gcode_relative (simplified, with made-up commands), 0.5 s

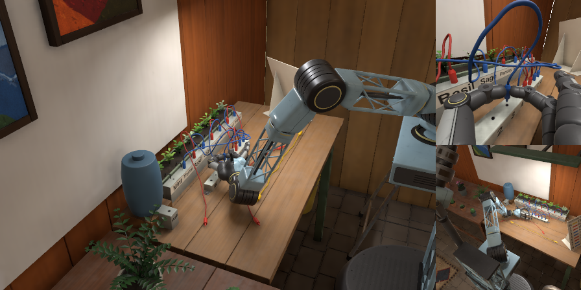R 787 165 878, 64 -77 -5, -77 -64 0, 4, tips 0 -16 157, 30 99 175, 0 11 159, -30 95 176. Base. Camera 168 1403 1750, 40 -76 -51, -90 -44 -3

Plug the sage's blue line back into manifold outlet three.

G91 G1 X0.4 Y-1.6 Z-6.4 A0.0 B0.0 C0.0 S0.0
